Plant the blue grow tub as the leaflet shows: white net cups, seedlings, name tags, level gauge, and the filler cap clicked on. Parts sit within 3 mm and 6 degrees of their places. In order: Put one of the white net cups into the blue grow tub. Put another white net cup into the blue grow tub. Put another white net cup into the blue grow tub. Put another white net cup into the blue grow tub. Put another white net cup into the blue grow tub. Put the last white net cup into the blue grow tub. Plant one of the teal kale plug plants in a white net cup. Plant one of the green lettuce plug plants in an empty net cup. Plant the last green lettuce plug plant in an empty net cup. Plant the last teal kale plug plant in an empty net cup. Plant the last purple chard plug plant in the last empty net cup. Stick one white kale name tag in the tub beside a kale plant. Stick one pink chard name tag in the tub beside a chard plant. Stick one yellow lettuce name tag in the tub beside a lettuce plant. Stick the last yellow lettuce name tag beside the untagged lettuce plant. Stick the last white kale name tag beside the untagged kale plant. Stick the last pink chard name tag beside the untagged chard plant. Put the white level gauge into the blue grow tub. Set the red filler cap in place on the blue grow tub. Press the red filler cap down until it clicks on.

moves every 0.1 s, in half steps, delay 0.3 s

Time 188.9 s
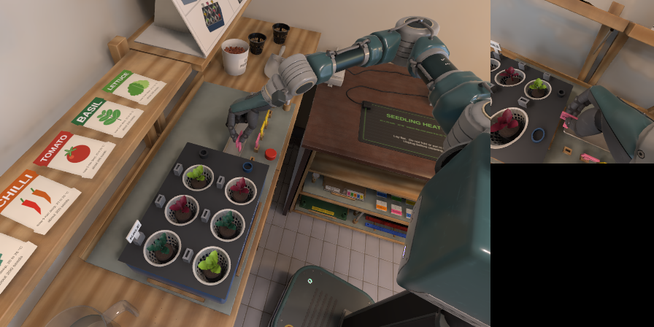C554 R501640374486594470405496531000t515540624i523554625m506553625r490541558l479541553e607591413

R432480424499500503500r500502499e407496475
R430488425e409500470
R427496424e405502460
R425500424499500503500e409502456
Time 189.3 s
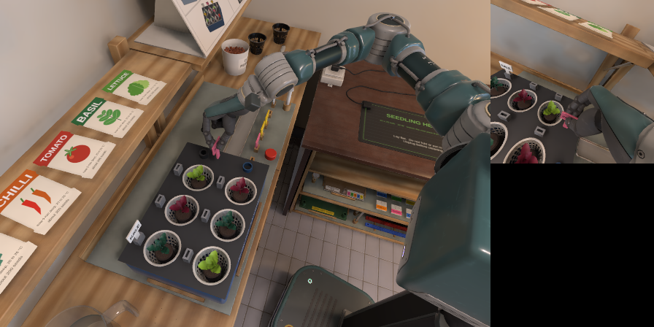C554 R486632359487594470405496531000t515540624i523554625m506553625r490542557l478542551e587589411

R425506429
R426510435
R435512446
R451514461500500500500
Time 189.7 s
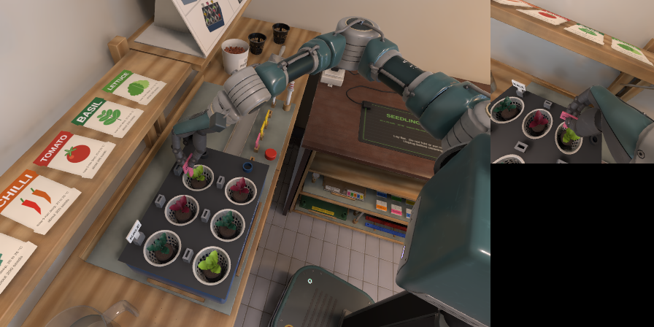C554 R471631343486594468405496531000t515540624i523554625m506553625r490543556l478542551e567589403

R470510479
R490506492
hold
hold
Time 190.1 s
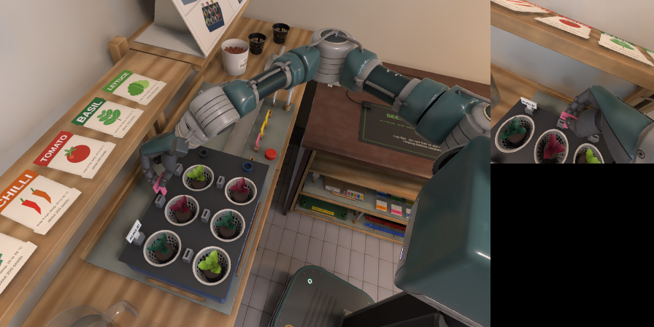C554 R457633332486594468405496531000t515540624i523554625m506553625r490543556l478542551e553591393

R500500496
hold
hold
hold
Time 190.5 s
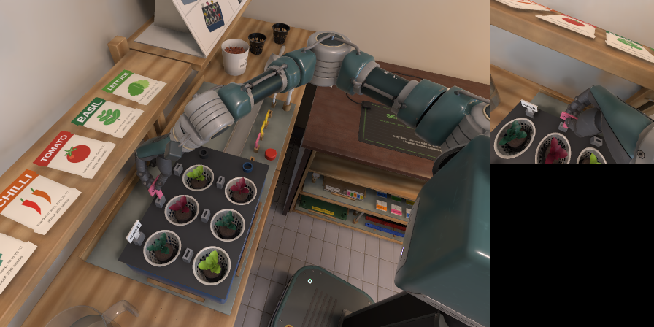C554 R455634332486594468405496531000t515540624i523554625m506553625r490543556l478542551e552592392

R501502497501500502500
R500504496502498504500
R500504496502498504500
R500504496502498504500m499489494
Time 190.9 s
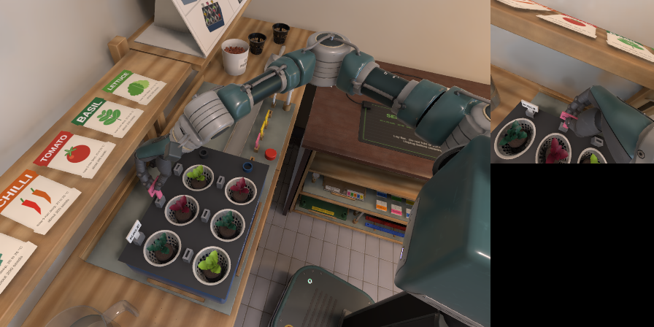C554 R455634331486594468405496531000t515540624i523554625m506553625r490543556l478542551e551592391

R500504496500498504500
R500506496501498506500
R500508496
R501510497
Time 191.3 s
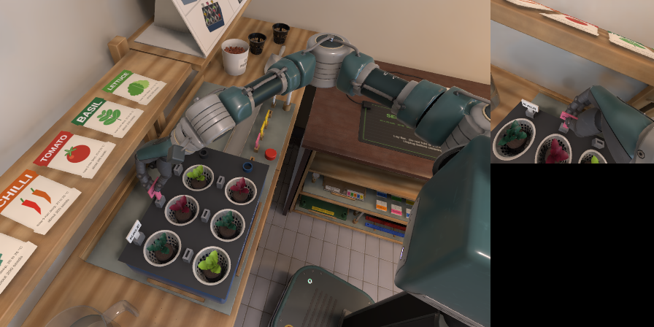C554 R455635331484593469405493530000t515540624i523554625m507553625r490543556l478542551e552593392

R501510497
R501508497
R501506497
hold
